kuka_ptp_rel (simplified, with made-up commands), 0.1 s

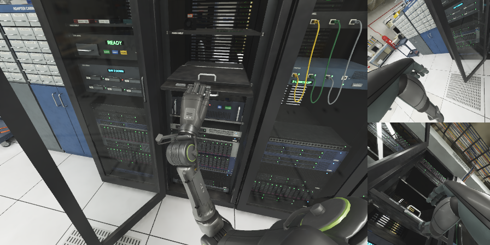R joints 23 4 131 -69 -54 28, 613 -406 1066, 63 -76 -17, 14 -10 99, 60, tips 18 17 148, 25 94 149, 5 95 149, -15 95 145, -33 97 130. L joints 22 136 124 119 -54 37, 443 408 1182, 0 0 -100, -100 0 0, 114, tips 18 13 147, 25 -124 148, 5 -124 149, -15 -125 145, -33 -123 122. Torso joints 580. Camera 129 -46 1331, 72 -45 -53, -53 -85 0

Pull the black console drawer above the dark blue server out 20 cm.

END
